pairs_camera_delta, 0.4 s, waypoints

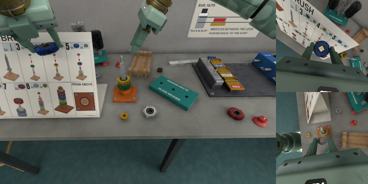R -11 -151 409, -47 64 60, -11 -72 69, 32. L -247 -126 332, -20 27 94, 90 -33 28, 52. Base. Head 0 46. Camera 415, 0 -70 -72

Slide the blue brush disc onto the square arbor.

R: position x=-34 y=+6 z=+5 rotation rx=-1.7 ry=-9.5 rz=+3.8 grip=-4 | L: position x=+0 y=+0 z=+0 grip=-4 | base forward=+0 left=+0 turn_left=+0.0 | head pan=-0.1 tilt=+0.0
